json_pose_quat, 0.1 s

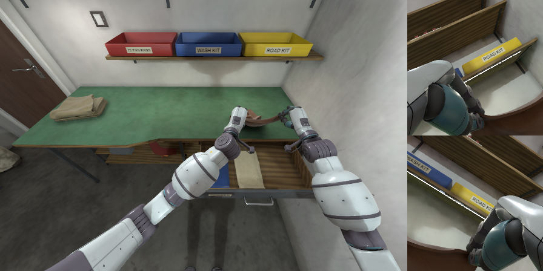R 733 -415 994, 82 4 -57, 57 2 82, 0, tips 19 49 153, 30 64 155, 7 64 154. L 735 -191 992, 78 -25 -58, -55 17 -81, 0, tips 22 -47 154, 31 -63 155, 7 -59 154. Base. Head 0 49. Camera 183 0 1463, 66 0 -75, 0 -100 0
{"right": {"position": [0.733, -0.415, 0.994], "rotation": [0.317, 0.613, 0.640, 0.338], "gripper": 0.000, "thumb": [0.019, 0.049, 0.153], "index": [0.030, 0.064, 0.155], "middle": [0.007, 0.064, 0.154]}, "left": {"position": [0.735, -0.191, 0.992], "rotation": [0.269, -0.525, 0.717, -0.370], "gripper": 0.000, "thumb": [0.022, -0.047, 0.154], "index": [0.031, -0.063, 0.155], "middle": [0.007, -0.059, 0.154]}, "base": [0.000, 0.000, 0.000], "head": [-0.001, 0.849]}

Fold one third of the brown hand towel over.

{"right": {"position": [0.734, -0.395, 1.034], "rotation": [0.325, 0.595, 0.643, 0.356], "thumb": [0.026, 0.085, 0.137], "index": [0.028, 0.037, 0.144], "middle": [0.007, 0.054, 0.149]}, "left": {"position": [0.737, -0.171, 1.031], "rotation": [0.283, -0.518, 0.710, -0.385], "thumb": [0.026, -0.084, 0.137], "index": [0.028, -0.038, 0.144], "middle": [0.007, -0.049, 0.148]}}
